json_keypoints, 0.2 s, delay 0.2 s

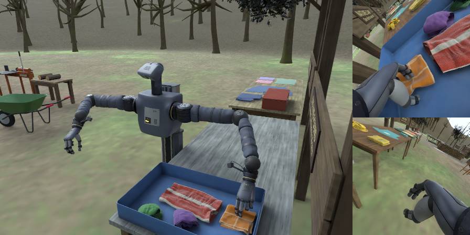R 516 -284 962, 8 26 -96, 100 1 9, 34, tips 15 22 124, 24 71 125, 6 71 125, -10 40 66, -22 39 60. L 360 684 829, 0 0 -100, -100 -5 0, 52, tips 15 -13 124, 24 -80 125, 6 -80 126, -10 -40 66, -21 -39 59. Base. Camera 1266 896 1616, -80 -49 -34, -52 86 -2
{"right": {"points": [505.8, -314.8, 1077.8, 488.8, -284.2, 959.8, 543.0, -283.8, 964.6], "thumb": [15.0, 22.0, 124.3], "index": [23.9, 71.5, 125.3], "middle": [6.1, 71.5, 125.2], "ring": [-9.8, 39.9, 66.0], "little": [-21.6, 39.3, 59.5]}, "left": {"points": [359.9, 684.1, 948.6, 324.2, 681.9, 828.5, 396.1, 685.8, 828.7], "thumb": [14.8, -12.8, 124.0], "index": [23.6, -79.9, 125.1], "middle": [5.7, -79.6, 125.7], "ring": [-10.0, -40.3, 65.8], "little": [-21.3, -38.8, 59.2]}, "base": [0.0, 0.0, 0.000]}

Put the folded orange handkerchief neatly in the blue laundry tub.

{"right": {"points": [505.9, -315.0, 1077.7, 488.7, -284.4, 959.7, 543.2, -284.0, 964.6], "thumb": [15.3, 21.4, 124.6], "index": [23.9, 71.3, 125.3], "middle": [6.1, 71.4, 125.2], "ring": [-9.8, 39.8, 66.0], "little": [-21.5, 39.3, 59.5]}, "left": {"points": [360.1, 684.1, 938.9, 324.0, 681.9, 819.0, 395.9, 685.8, 818.9], "index": [23.6, -79.7, 125.1], "ring": [-10.1, -40.3, 65.4], "little": [-21.0, -38.8, 59.2]}}
